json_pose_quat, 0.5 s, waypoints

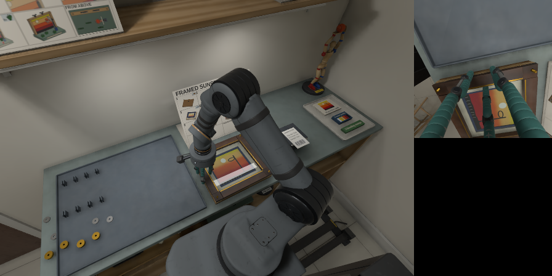R 409 -40 40, 1 0 -100, 85 52 0, 48. Base. Head -26 50. Camera 9 135 824, 58 -28 -77, -43 -90 0
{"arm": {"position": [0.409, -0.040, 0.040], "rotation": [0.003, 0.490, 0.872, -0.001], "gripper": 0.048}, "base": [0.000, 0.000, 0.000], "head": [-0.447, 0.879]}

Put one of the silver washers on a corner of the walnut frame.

{"arm": {"position": [0.409, -0.040, 0.038], "gripper": 0.059}, "head": [-0.445, 0.879]}
